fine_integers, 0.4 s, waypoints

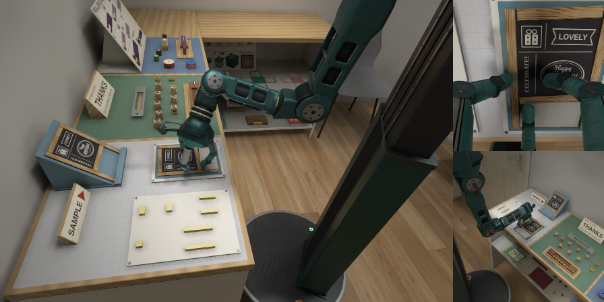R 406 176 879, 11 6 -99, -1 -100 -6, 47, tips 0 -32 152, 28 16 152, -27 16 152. Base. Camera 152 683 1456, 21 -70 -68, -94 -35 7
40573,17611,87883,-30782,248,-1620,4730,0,-3222,15212,2763,1595,15217,-2747,1586,15219,0,0,0

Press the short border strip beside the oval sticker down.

40421,17111,89150,-30905,1124,-1596,4720,0,-3231,15210,2772,1627,15219,-2723,1530,15212,8,0,-2
